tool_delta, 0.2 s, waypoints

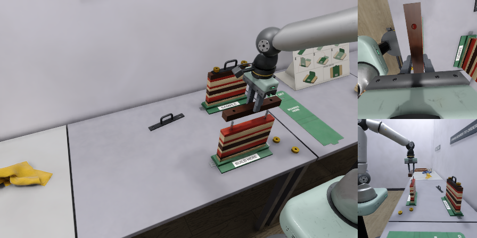R 249 501 614, 0 100 0, -38 0 92, 29. Camera 777, 0 68 74, 100 1 0

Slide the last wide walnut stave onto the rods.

R491506519500500500471
